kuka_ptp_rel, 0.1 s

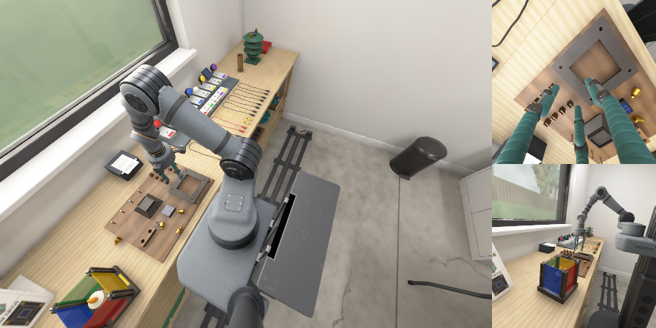R joints 73 -79 47 110 -7 27 -92, 459 -118 75, 0 0 -100, -100 -1 0, 63. Torso joints 823. Base. Camera -31 107 842, 23 -48 -85, -90 -43 0

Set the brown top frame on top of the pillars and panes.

PTP_REL {A1 0.32, A2 -0.26, A3 1.40, A4 -0.05, A5 0.75, A6 -1.87, A7 0.16}
